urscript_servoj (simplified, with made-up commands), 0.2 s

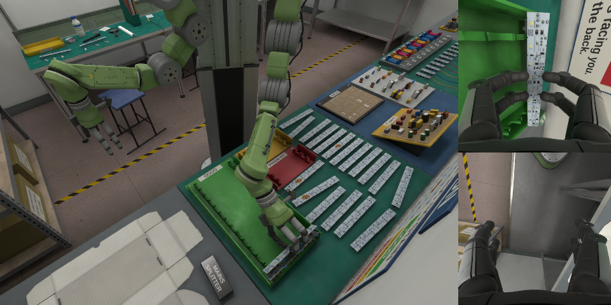R joints 55 -32 71 75 118 151 15, 277 -476 152, 0 0 -100, 67 74 0, 126, tips 18 -74 147, 18 74 147, -18 74 147, -18 -74 147. L joints -21 22 1 63 115 74 48, 669 135 45, 61 43 -67, 55 38 74, 18, tips 18 18 129, 18 -16 130, -18 -16 130, -18 17 129. Torso joints 762. Base. Camera 914 -38 736, -67 1 -74, 7 100 -4
right: servoj([0.9562, -0.5561, 1.2405, 1.3031, 2.0530, 2.6294, 0.2625])
right: rq_move(0)
right: set_thumb([0.018, -0.074, 0.147])
right: set_index([0.018, 0.074, 0.147])
right: set_middle([-0.018, 0.074, 0.147])
right: set_ring([-0.018, -0.074, 0.147])
left: servoj([-0.3713, 0.3908, 0.0159, 1.1010, 2.0103, 1.2947, 0.8386])
left: rq_move(219)
left: set_thumb([0.018, 0.018, 0.129])
left: set_index([0.018, -0.016, 0.130])
left: set_middle([-0.018, -0.016, 0.130])
left: set_ring([-0.018, 0.017, 0.129])
set_torso([0.762])
set_base([0.000, 0.000, 0.0000])

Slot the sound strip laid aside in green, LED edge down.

left: servoj([-0.3740, 0.3896, 0.0148, 1.1010, 2.0205, 1.2942, 0.8488])
left: rq_move(226)
left: set_thumb([0.018, 0.016, 0.129])
left: set_index([0.018, -0.014, 0.129])
left: set_middle([-0.018, -0.014, 0.129])
left: set_ring([-0.018, 0.014, 0.128])
set_base([0.000, 0.000, -0.0001])
